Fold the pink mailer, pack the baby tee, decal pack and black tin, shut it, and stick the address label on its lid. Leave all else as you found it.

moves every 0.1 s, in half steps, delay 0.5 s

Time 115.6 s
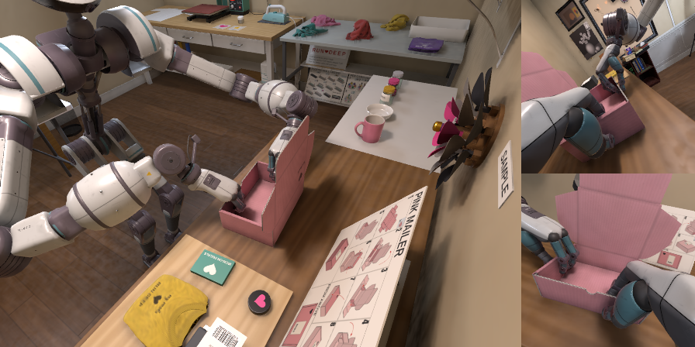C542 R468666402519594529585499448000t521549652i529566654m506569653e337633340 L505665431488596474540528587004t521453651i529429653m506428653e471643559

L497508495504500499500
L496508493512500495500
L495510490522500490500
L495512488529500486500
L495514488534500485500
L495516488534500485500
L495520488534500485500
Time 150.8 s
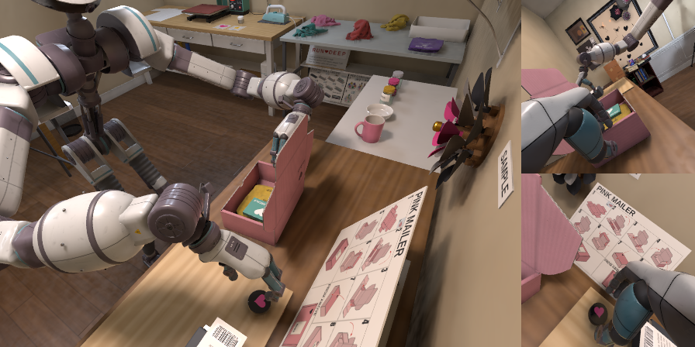C542 R485651327500600501593500464072t522512653i530604655m506604654e347614335 L508653436483593466541538583030t521467653i530417655m506416654e472641562

R504530495 Li500500501
R506546495
R504556493 Lm500502500
R504556495
R502546499t500502500i500498500m500499500
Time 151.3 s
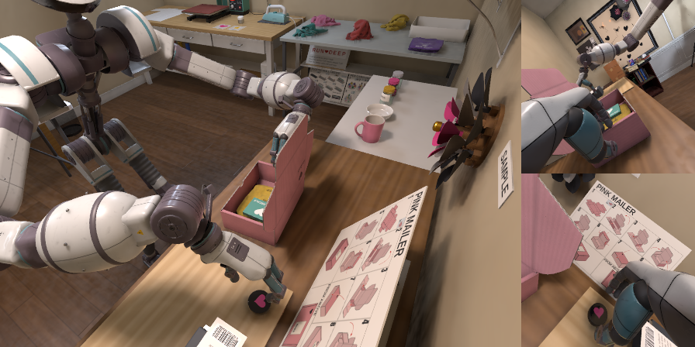C542 R486652326500600500593500463072t522512653i530604655m506604654e348615335 L508653436483593466541538583030t521467653i530417654m506417654e472641562

R502534501t500506500i500495500m500495500e498506501
R502522501t500509500i500491500m500492500e498502501
R501510498t500511500i500490500m500489500
Rt500511500i500493500m500489500
R500502500t500510500i500503500m500489500
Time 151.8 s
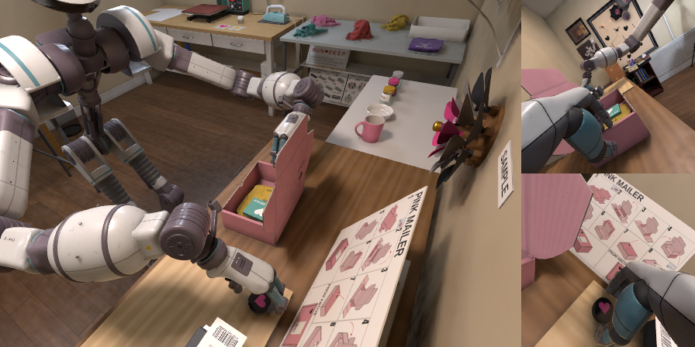C542 R487664325500600500593500463072t522512653i530604655m506604654e348619337 L508653436483593466541538583030t521467653i530417655m506417654e472641562

Rt500497500i500501500m500497500
Rt500505499i500494499m500499499
R500500500t501515497i500486498m500496498
R500494500t501523495i500483497m500494498
R500482500i499486498
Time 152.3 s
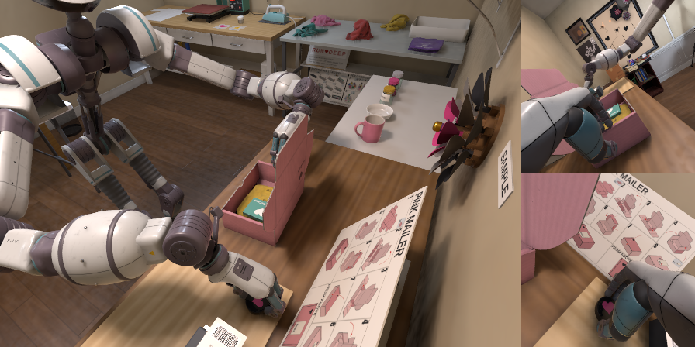C542 R487668325500600500593500463049t522523653i530593655m506592654e348621337 L508653436483593466541538583030t521467653i530417655m506417654e472641562

R502456501t501523495i499484497m500491498
R502436501
R502434501
R500452500 Li500500499
R501472498
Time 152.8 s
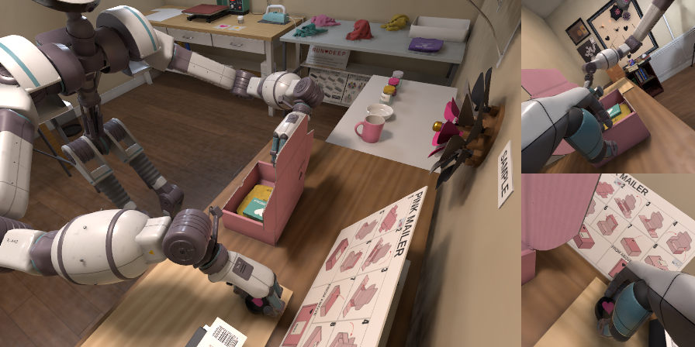C542 R486667325500600500593500463046t522525653i530591654m506592654e348621337 L508653436483593466541538583030t521467653i530417655m506417654e472641562

hold
Lm501501500
Li500500501
R501498502
R500480515
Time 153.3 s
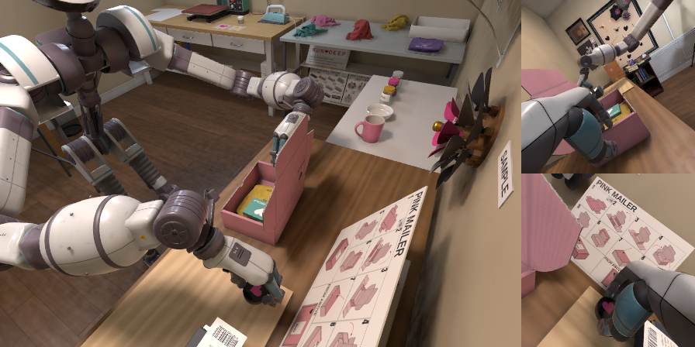C542 R487654325500600500593500463046t521525653i530591654m505591654e349616336 L508653436483593466541538583030t521467653i530417654m506417654e472641562

R498460529500498500500e500482494
R481446551e489476488 Lm499501500
R458446569500496500500
R433460582502494501500
R418476586502494501500
R417486588501494502500 Lm500502500
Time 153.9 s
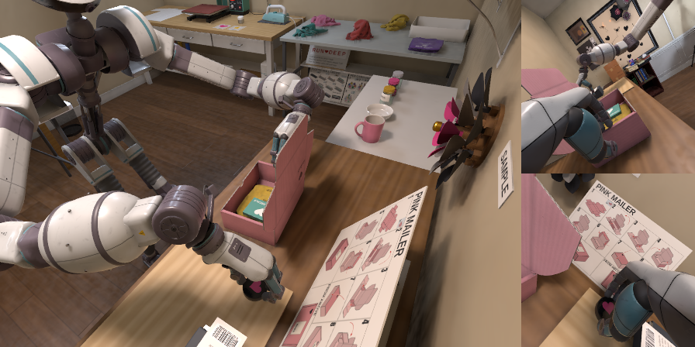C542 R487651327500600500593500463046t521525653i530591654m505591654e349615335 L508653435483593466541538583030t521467653i530417655m507417654e472641562

R434490589501494502500e457494491
R476498593e502500501
R519504596501496502500e547508510
R550508598
R562508598501498502500
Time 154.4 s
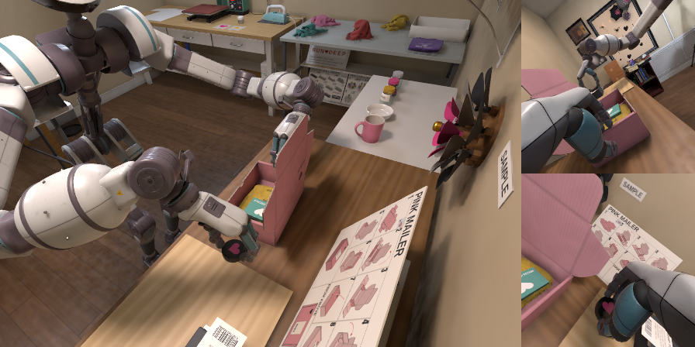C542 R475641344501600500594499466046t521525653i530591654m505591654e339612332 L508653436483593466541538583030t521467653i530417655m506417654e472641562

R564510599501498502500
R564508599500496500500 Li500500499m500501500
R563508596e590514540
R562508598500498500500e590508542
R562508598500498500500e589506545
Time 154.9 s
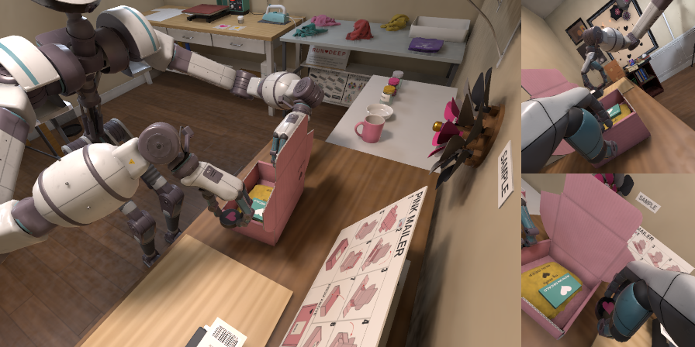C542 R472640370500600500595499470046t521525653i530591654m505591654e342614333 L508653436483593466541538583030t521467653i530417655m506417654e472641562

R562514594500498500500e582510548 Li500500501
R553530574
R543550553
R529566530501498498500 Lm500501500
R518570516501498498500
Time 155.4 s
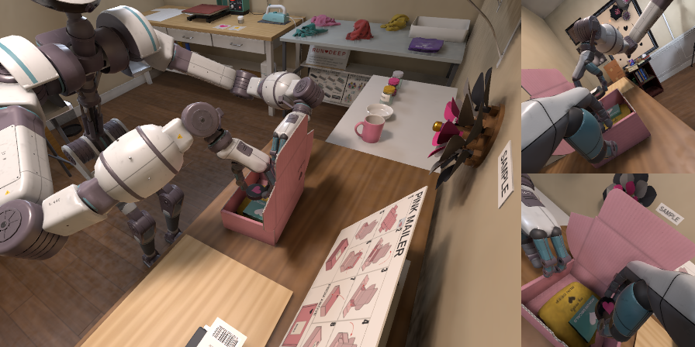C542 R488642395500600500596500472046t521525653i530591654m505591654e366618343 L508653436483593466541538583030t521467653i530417654m506417654e472641562

R510566503
R506552502t501517497i500488498m501494499e491520503
R502538499t500506499i500496499m500498499
R501528498t500499500i500501500m500501500
hold
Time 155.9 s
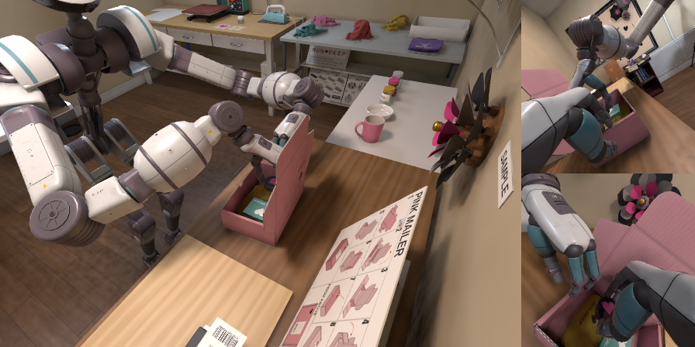C542 R499651410499600500596501473046t521525653i530591654m505591654e381623354 L508653436483593466541538583030t521467653i530417655m506416655e472641562

R502508499i500501500m500501500 Li500500499
R502502499t500500499i500501500m500502500
R501498498t500498500i500503500m500504500
R498486499t500494500i500507500m500508500
R496466499t500493501i500507500m500510500 Li500500501
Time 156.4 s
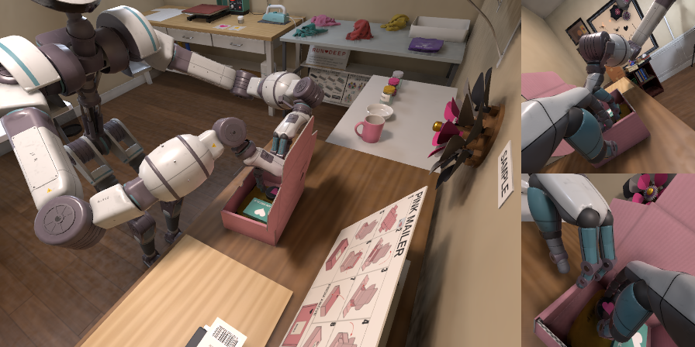C542 R500664411500600500596500473049t521522653i530592654m505592654e379629355 L508653436483593466541538583030t521467653i530417655m506417655e472641562

R492434500t500495500m500510499
R487412500t500498500m500508499e512458487
R489416503e512456487 Lm500502500
R491438502m500498500
R496468501m500496501
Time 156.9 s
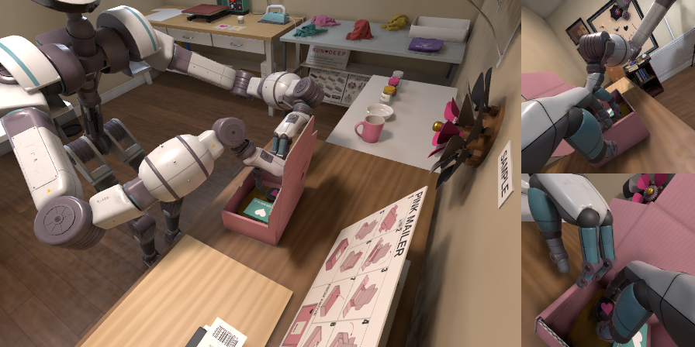C542 R500662411500600500596500473057t521519653i530597655m506596654e379629355 L508653436483593466541538583030t521467653i530417654m506417654e472641562

R498488499m500495501
R500500500
hold
R501500498500498500500t500502500i500498500m500498500 Li500500499
R491496487498490499500t500501500i500499500m500499500
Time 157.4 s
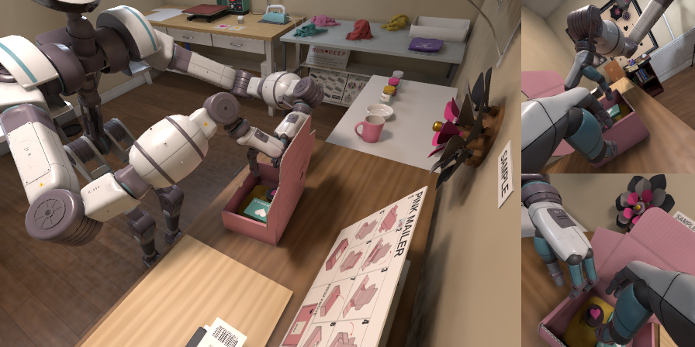C542 R497644411500600500596500473066t521515653i530600654m506604654e381621353 L508653436483593466541538583030t521467653i530417655m506417655e472641562

R481490473497478497500t501505500i500497500m500498500
R467480457495462494500t500501500i500499500
R456476445493450494500t500501500i500499500 Li500500501
R450472437493444494500t500507500i500495500m500497500
R451474435493442494500t500501500i500499500m500499500e412470451
R457474435493442494500t500503500i500498500m500498500e421470457
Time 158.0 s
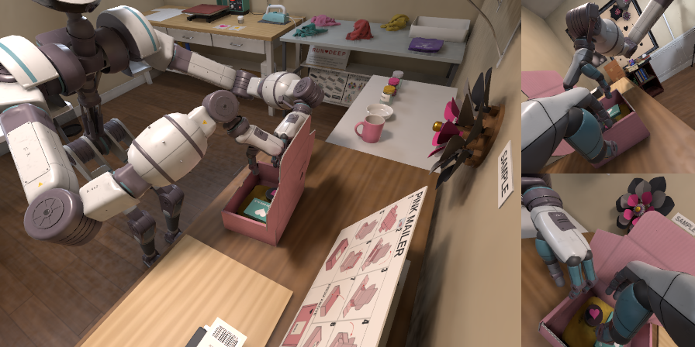C542 R496643410500600500597500476062t521516653i530599655m506599655e380620352 L508653436483593466541538583030t521467653i530417654m506417655e472641562

R465476435496442493500t500497500i500501500m501500500e435474468
R475478436498442493500t500498500i500501500m501500500 L502504501
R486476435500442494500m500501500 L502496501t500501500i500499500m501500500
R490480434500444494500 L505472506501500498500t500505500i500495500m501496500
R492480435500444494500 L509442511502502494500t500508500i500491500m500492500
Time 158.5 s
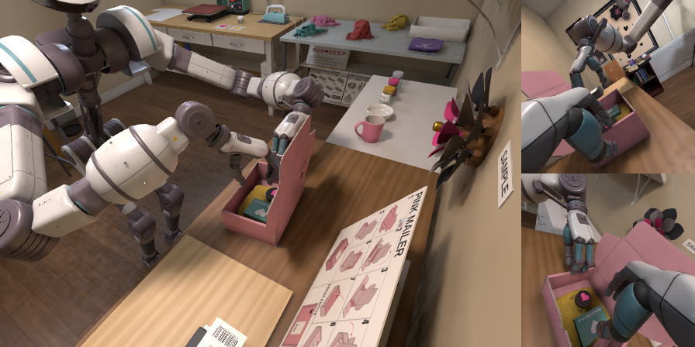C542 R486637396507600495598494518053t522522653i530595655m506597655e361615340 L508653436483593466541538583030t521467653i530417655m506417655e472641562

R490478434498442491500 L518412518508508481500t500511500i500489500m500489500
R490476436498442491500 L522398517511512470500t500510500i500491500m499490500
R492478435498442493500 L527396514513514464500
R498480437498442493500 L530410511510516466500
R520478439500442494500e576470519 L542432498506526475500
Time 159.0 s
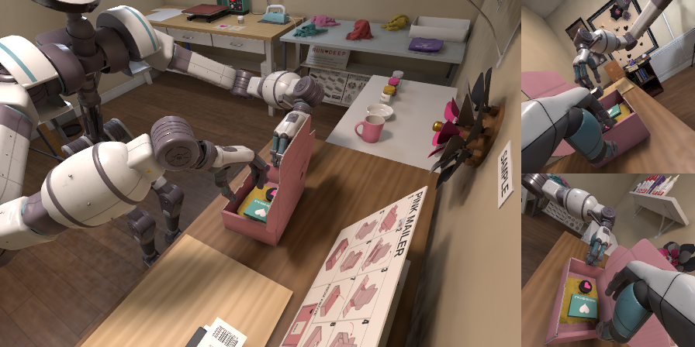C542 R480632382515599496579490560057t521519653i530597655m506597655e350610334 L508652436483593466541537583030t521468653i530416655m506417655e472640562

R545474447500444494500 L555454485500534487500
R567472458502448494500 L568468468495540494500e530452409
R576476475502454494500 L568478456494540498500
R566488509499472498500 L536488444494528498500
R549502540498490499500t500502500i500498500m500498500 L499502439t500496500i500503500m500502500
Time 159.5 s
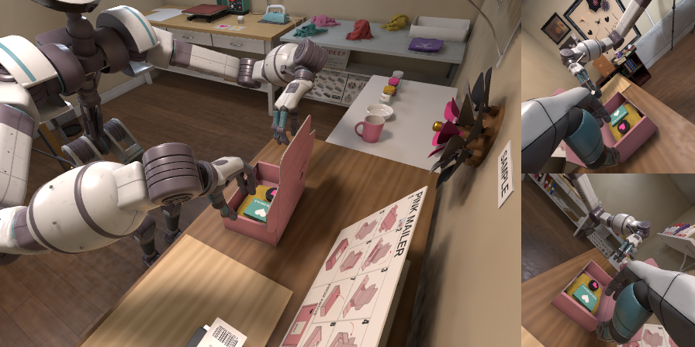C542 R478625364524597506534486593057t521519653i530597655m506597655e356609336 L515628440504597474557519580057t521481653i530404655m506404655e481625559

R526506552498506501500t500501500i500499500m500499500 L476506447501494498500t500495500i500502500m500501500
R511502545498518501500t500506500i500497500m500498500 L472502462502482499500t501492499i500504499m500502499
R495504530497528503500t500501500i500499500 L472504481502472499500t501490499i500505499m500503499
R487504521499534504500t500504500i500496500m500495500e445522469 L476504497502466501500t501490499i500506499m500504499
R482502518499534504500t501504500i500495500m500495500 L476504503501464502500t502486498i500508499m500504500e493518550
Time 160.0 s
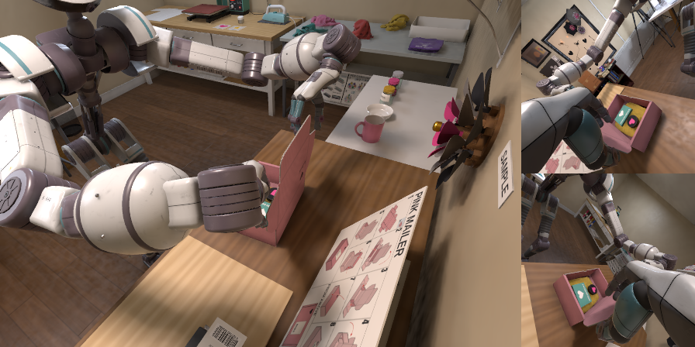C542 R493620356525595519493482598057t521519653i530597655m506597655e383598347 L529619432502595469579518558057t521481653i530403655m505403655e488614538

R483502516499534502500t501500500i500495500m500495500 L478504504503466503500t502485497i500507499m500505499e494510546
R488502513501530502500i500495500m500495500 L481504501503470503500t503484497i500508499m500507499
R490504512501526504500i500495500m500495500 L484504497503474503500t502486497i500506499m500507499
R492504512500522506500t502502500i500499500m499500500 L485502495504476501500t502489498i500505499m500507499
R494504513500522506500t503510499i500497499m500499499 L486502498506478502500t502490498i500504499m500506499
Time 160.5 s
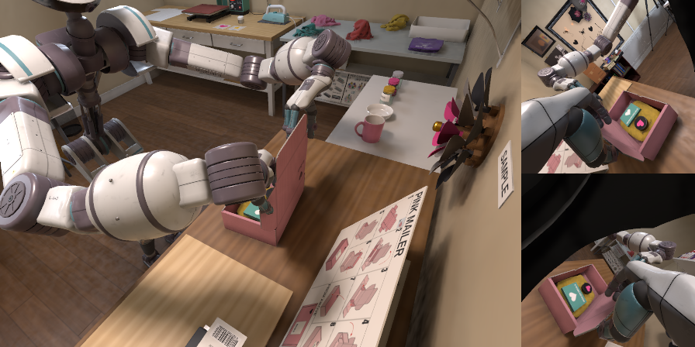C542 R496621365525596513510485598053t520521653i530594655m506595655e380602345 L523621424507596472569515571045t520474653i530410654m506406654e486618538

R494504513501520504500t503517498i500494498m500498499 L486502498503482503500t502490498i500504500m500505500
R494504513499516504500t503520497i500491498m500496499 L487500496503486503500i500504500m500504500
R495502511499510504500 L489500497503490503500t501491498i500504500m500504500
R497500511501504504500t502515498i500493499m500495499 L489500495503494503500t501491498i500504500m500504500
R499500510501504504500t502512498i500495499m500495499 L491502495505496504500t501491498
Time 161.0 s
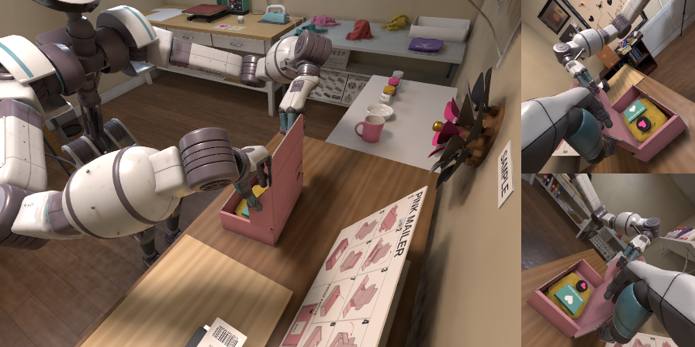C542 R492621368523597505534487593048t519518653i530586655m506588654e369605340 L519621424511597478549513586024t521462651i530420652m506413653e485619546

R498500512501504504500t501511498i500495499m500495499 L491502495505496504500t501491498i500503499m500503500
R499500510501502504500t501510498i500496500m500495500 L491500495t501491498i500503499m500503500
R497500510501500504500t500506499 L491500495503500503500t500495499i500501500
R498498508499498504500t501506499i500498500 L492500498503502503500t501495499i500501500m500502500
R498498506499494504500t501507499i500498500m500498500 L494500498503506503500t501494498i500502500
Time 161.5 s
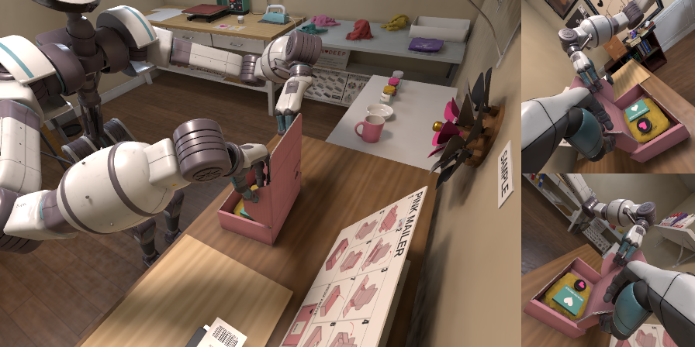C542 R491622371520598502546489588026t521534651i530577652m506584653e366605339 L516622424511598483538511592012t522456651i530426652m506421653e485619547

R499500502499492504500t501510498i500495499m500496500 L496500499504508501500t501492498i500504500m500503500
R499500502499492504500m500496500 L498500499504508501500t501492498i500503500
R500498500499492502500t500509498i500496500m500496500 L499500502502508501500t501492498i500503500
R498498501499492502500t500508498i500497500m500496500 L498502501502508501500t501491497i500505498m500503499
R490504505497494495500t500508498i500497500 L490506505499506496500
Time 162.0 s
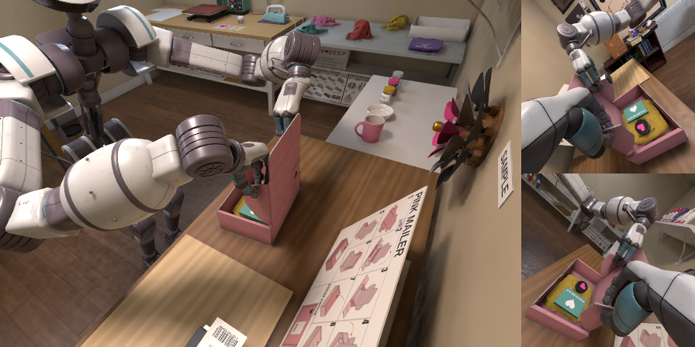C542 R490622373516599501548491587013t522540651i530571652m506577653e367604339 L514622423509599487536509593004t522452650i530429652m506424653e486619546

R480510511493498488500t500509498i500495499m500497500 L481512509494504486500t501491497
R466518515489498476500t501510497m500497499e432522475 L466522517489502476500m500501500
R456528520485498468500i499494498m500497499 L456532520485500468500
R454538522484498464500t501510497i499494498 L454542522483500466500
R458546521484500462500m500498500 L457548518484502464500
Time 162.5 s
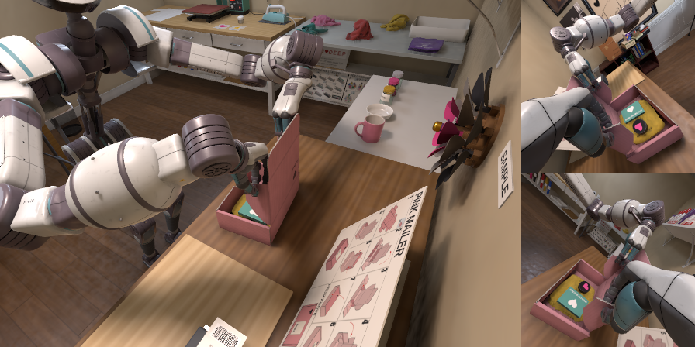C542 R489623373513599502542493590003t523546651i530566652m506572653e370604340 L513622424507599489541507591000t522450650i530431653m506428653e486618544

R463550518484500462500i500493498 L464552516484502464500
R466552517484498464500t501510497 L466554515482502463500e460534576
R468552515482498463500m500499500 L468554515482502463500e459532573
R471554514482498463500t501511497i500492497 L469556514484500464500
R475558513484498464500m500499500 L474560511484500464500
